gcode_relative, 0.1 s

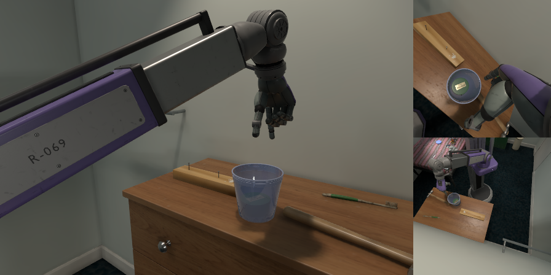R 355 -550 1175, -21 17 -96, 76 -59 -27, 65, tips 15 -10 122, 15 103 119, 7 36 87, -9 31 78, -18 32 70. Camera -267 -350 1313, 97 -10 -22, -11 -99 -2

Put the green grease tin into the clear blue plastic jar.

M2
